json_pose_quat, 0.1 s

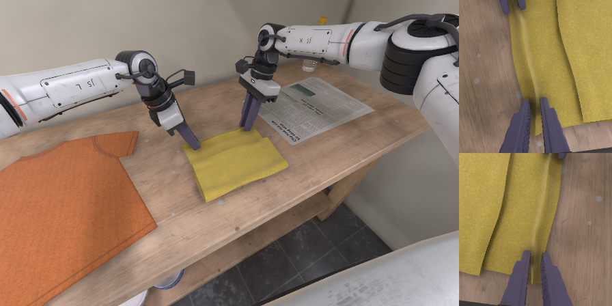R 604 -230 177, -4 23 -97, 98 20 0, 17. L 573 -52 178, 4 -33 -94, -100 -9 -1, 16. Base. Head -18 48. Camera 144 -24 593, 64 -21 -74, -31 -95 0
{"right": {"position": [0.604, -0.230, 0.177], "rotation": [0.091, -0.628, -0.769, -0.077], "gripper": 0.017}, "left": {"position": [0.573, -0.052, 0.178], "rotation": [0.109, 0.728, -0.665, 0.125], "gripper": 0.016}, "base": [0.000, 0.000, 0.000], "head": [-0.315, 0.838]}

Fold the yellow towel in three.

{"right": {"position": [0.601, -0.231, 0.175], "rotation": [0.094, -0.630, -0.767, -0.078], "gripper": 0.015}, "left": {"position": [0.571, -0.052, 0.176], "rotation": [0.110, 0.729, -0.665, 0.123], "gripper": 0.012}}
